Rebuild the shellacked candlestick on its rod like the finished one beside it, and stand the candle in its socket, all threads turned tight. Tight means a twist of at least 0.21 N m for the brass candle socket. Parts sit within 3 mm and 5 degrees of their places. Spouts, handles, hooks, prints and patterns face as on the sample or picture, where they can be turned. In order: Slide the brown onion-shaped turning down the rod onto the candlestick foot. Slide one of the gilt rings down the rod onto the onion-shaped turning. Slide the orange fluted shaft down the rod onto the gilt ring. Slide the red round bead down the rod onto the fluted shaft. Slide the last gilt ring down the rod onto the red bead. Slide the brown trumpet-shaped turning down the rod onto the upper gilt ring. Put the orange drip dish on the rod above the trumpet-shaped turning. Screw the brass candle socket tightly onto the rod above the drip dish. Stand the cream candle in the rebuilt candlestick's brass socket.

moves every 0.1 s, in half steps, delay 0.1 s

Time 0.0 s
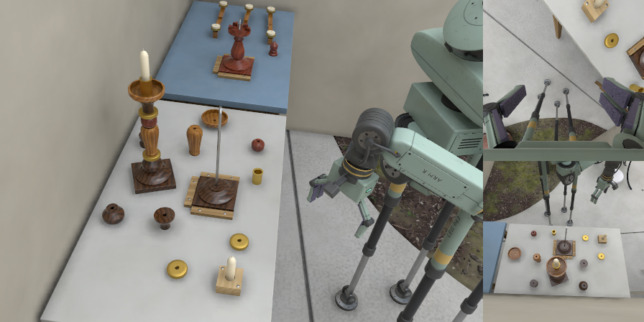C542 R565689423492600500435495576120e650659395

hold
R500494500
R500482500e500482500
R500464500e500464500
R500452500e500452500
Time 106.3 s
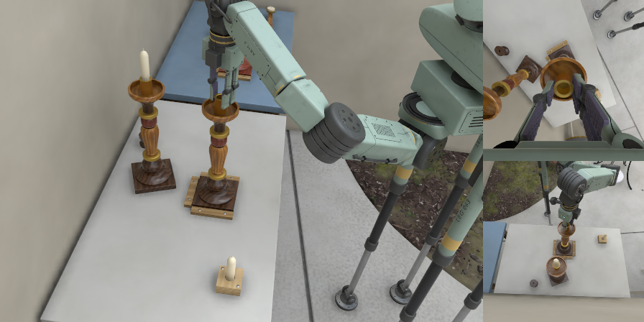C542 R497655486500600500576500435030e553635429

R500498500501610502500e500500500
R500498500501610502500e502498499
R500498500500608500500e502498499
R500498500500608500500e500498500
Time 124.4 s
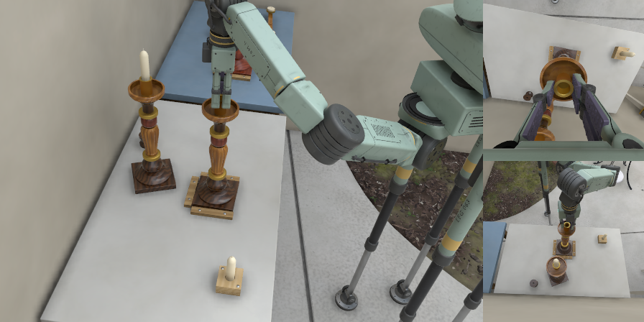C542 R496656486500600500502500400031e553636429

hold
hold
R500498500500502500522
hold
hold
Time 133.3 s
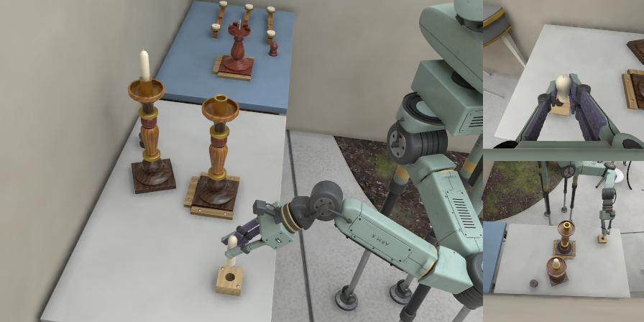C542 R508708416425566497496500600019e637695389

R490404559500504500500
R491406560
R492408562501502502500
R491410565501502502500
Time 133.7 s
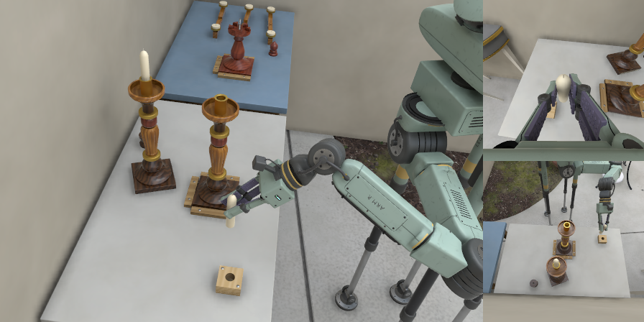C542 R507688428425566498498500600019e626681385

R489410566500504500500
R488412564500504500500
R489412566
R490410567501504502500
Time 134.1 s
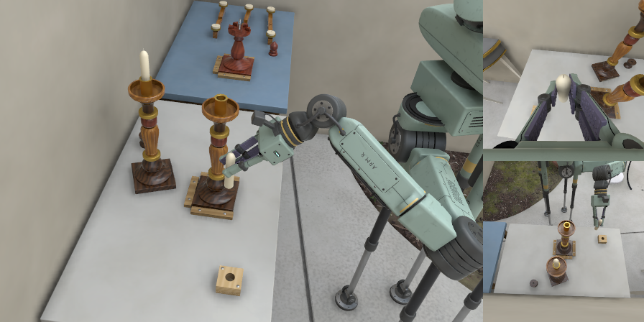C542 R504669442425566500500500600019e614665386

R490412569
R489414570500504500500
R487416573500504500500
R487420577500504500500
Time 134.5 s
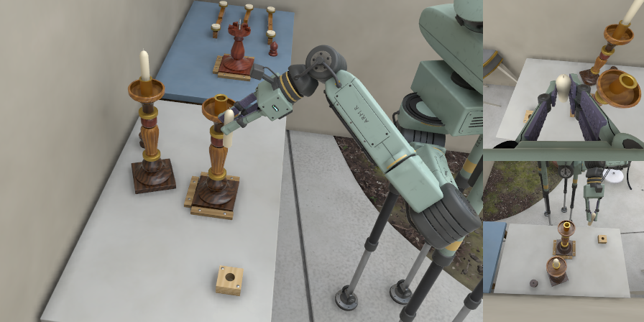C542 R502650457425566502502500600019e601649391

R488426579501504502500
R487436586501504502500e427458548
R486454589500506500500e408484550
R484484581e410504545
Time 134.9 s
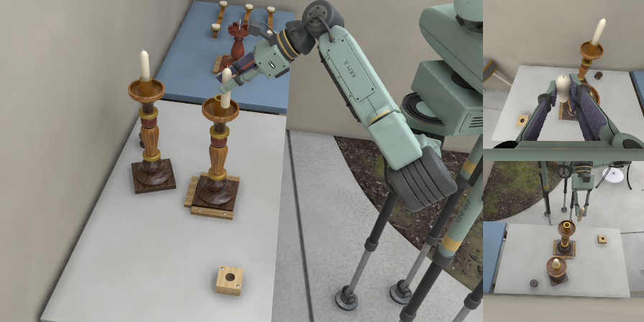C542 R500636474425566504505500600019e589636400

R487510562501504502500e443504531
R493522540e471506514
R496520521
R499514507500502500500
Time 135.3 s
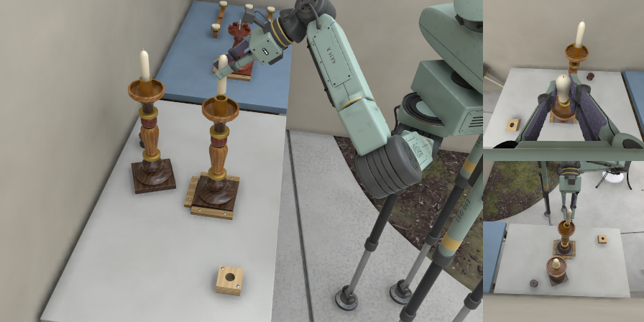C542 R497637486425566506508500600019e576636407

hold
hold
hold
R498506501
R498512501
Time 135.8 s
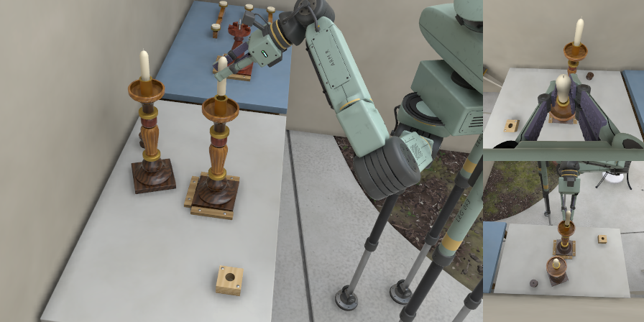C542 R497638486425566506508500600019e575637407

R498516501
R500516500
R500516500
R500516500
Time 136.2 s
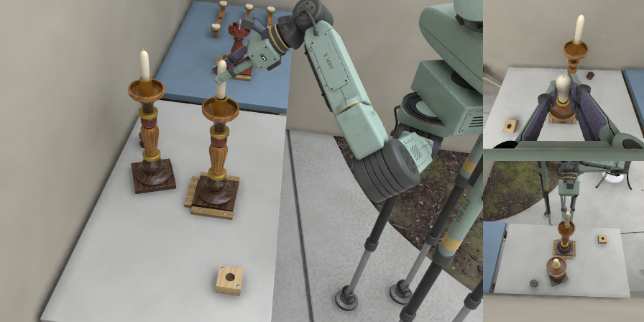C542 R497641486425566506508500600019e575638406

R500518500
R498524501
R497524499
R498524501
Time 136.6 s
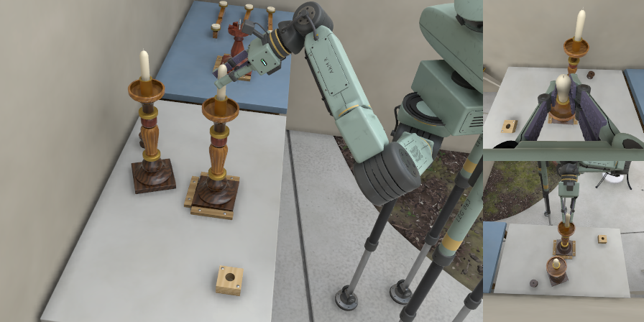C542 R497644486425565506508500600019e575639405

R498524501
R497522499
R497516499
hold
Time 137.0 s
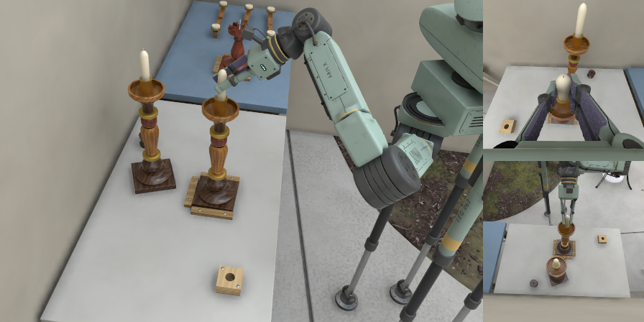C542 R497647486424565506508500600019e575641405

hold
R498506501
R500500500499500498524
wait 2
R500498500
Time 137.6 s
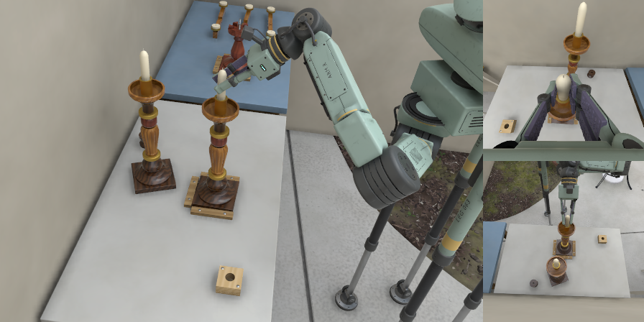C542 R497647486425566506508500600023e575640405

hold
hold
hold
hold
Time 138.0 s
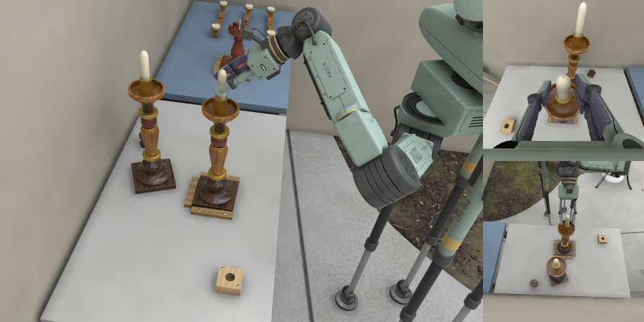C542 R497647486425566506508500600043e575640405

R514500498
R532498497
R556496494
R576494494
